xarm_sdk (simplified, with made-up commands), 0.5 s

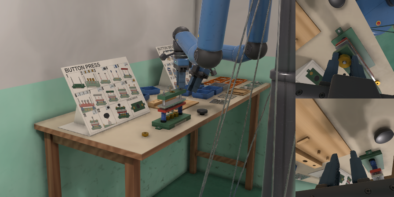R 396 -251 99, 16 48 -86, -95 31 0, 25. L 359 -56 162, 0 0 -100, -68 73 0, 26. Base. Camera -395 1359 502, 53 -81 -25, -83 -55 0
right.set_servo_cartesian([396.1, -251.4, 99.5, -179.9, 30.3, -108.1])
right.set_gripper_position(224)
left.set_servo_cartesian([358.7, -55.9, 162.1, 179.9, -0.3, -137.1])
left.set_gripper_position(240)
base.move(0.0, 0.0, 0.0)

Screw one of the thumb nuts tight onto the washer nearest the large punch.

right.set_servo_cartesian([396.2, -251.6, 99.1, -180.0, 30.3, -108.1])
left.set_servo_cartesian([359.6, -55.3, 160.7, 180.0, -0.2, -202.2])
left.set_gripper_position(151)
base.move(0.1, -0.1, 0.0)
